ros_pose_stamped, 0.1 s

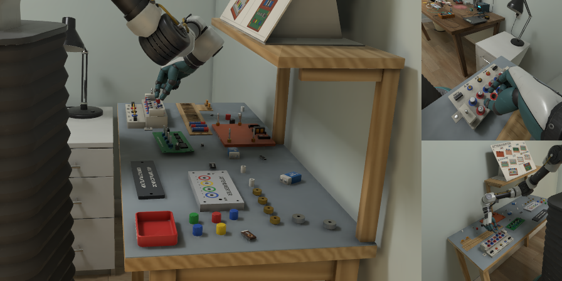R 382 -337 86, -31 35 -88, 76 65 -2, 6, tips 15 32 124, 16 62 126, 6 44 71, -10 40 65, -21 39 58. Base. Camera -1236 -644 474, 95 9 -31, 10 -99 4
pose: {position: {x: 0.3824, y: -0.3374, z: 0.0857}, orientation: {x: -0.409, y: -0.880, z: -0.094, w: 0.222}}
gripper: {position: 0.0061}
thumb: {thumb_x: 0.0150, thumb_y: 0.0316, thumb_z: 0.1245}
index: {index_x: 0.0157, index_y: 0.0618, index_z: 0.1257}
middle: {middle_x: 0.0064, middle_y: 0.0435, middle_z: 0.0712}
ring: {ring_x: -0.0099, ring_y: 0.0402, ring_z: 0.0646}
little: {little_x: -0.0213, little_y: 0.0389, little_z: 0.0582}
base: {forward: 0.0000, left: 0.0000, turn_left: 0.000}

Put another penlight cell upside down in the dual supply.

pose: {position: {x: 0.3781, y: -0.3395, z: 0.0877}, orientation: {x: -0.459, y: -0.882, z: -0.042, w: 0.100}}
gripper: {position: 0.0063}
thumb: {thumb_x: 0.0151, thumb_y: 0.0314, thumb_z: 0.1245}
index: {index_x: 0.0157, index_y: 0.0617, index_z: 0.1257}
middle: {middle_x: 0.0064, middle_y: 0.0435, middle_z: 0.0732}
ring: {ring_x: -0.0099, ring_y: 0.0402, ring_z: 0.0660}
little: {little_x: -0.0208, little_y: 0.0390, little_z: 0.0591}
base: {forward: 0.0000, left: 0.0001, turn_left: 0.000}
